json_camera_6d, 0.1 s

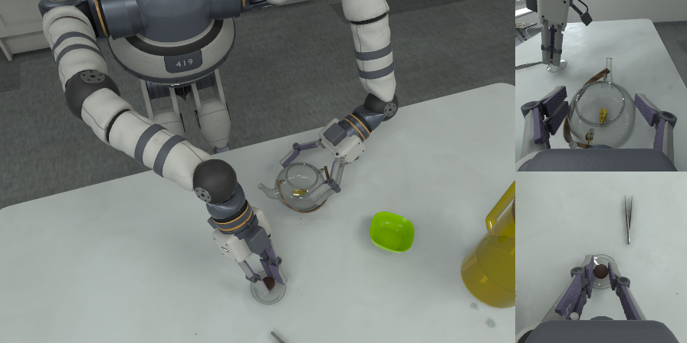R 19 197 732, 37 79 49, -66 59 -46, 24. L 88 19 853, -73 68 9, -51 -62 59, 105. Camera 744, 0 -61 -79
{"right": {"position": [0.019, 0.197, 0.732], "rotation": [0.653, 0.154, -0.742, -0.661, 0.594, -0.458], "gripper": 0.024}, "left": {"position": [0.088, 0.019, 0.853], "rotation": [-0.459, -0.387, -0.800, -0.509, -0.624, 0.593], "gripper": 0.105}}

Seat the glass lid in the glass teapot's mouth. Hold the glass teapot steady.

{"right": {"position": [0.019, 0.190, 0.725], "rotation": [0.653, 0.154, -0.742, -0.661, 0.593, -0.459], "gripper": 0.019}, "left": {"position": [0.088, 0.019, 0.853], "rotation": [-0.459, -0.386, -0.800, -0.510, -0.624, 0.593], "gripper": 0.103}}
